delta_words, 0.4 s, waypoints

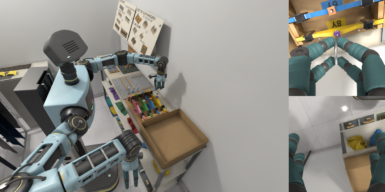R -19 660 243, 0 100 0, -20 0 98, 112, tips 19 -66 131, 19 66 131, -19 66 131, -19 -66 131. L 158 684 858, 0 100 0, -25 0 97, 0, tips 18 6 131, 19 -9 131, -19 -8 130, -19 7 131. Base. Camera 874, 5 67 74, 100 -7 0

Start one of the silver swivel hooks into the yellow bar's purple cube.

R away 1 L right 4 down 9 tipright 1t500487494i500520490m500518491r500483491 B500500500
